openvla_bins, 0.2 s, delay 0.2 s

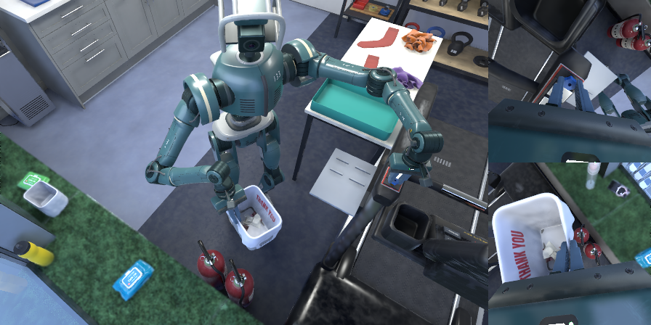R -26 203 1023, 27 82 51, -85 45 -28, 5. L 515 59 971, 2 55 83, -99 -12 10, 22. Base. Camera 1990, -2 -55 -83

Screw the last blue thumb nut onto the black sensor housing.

128 128 128 128 128 128 10 128 128 128 130 176 203 0 128 128 128
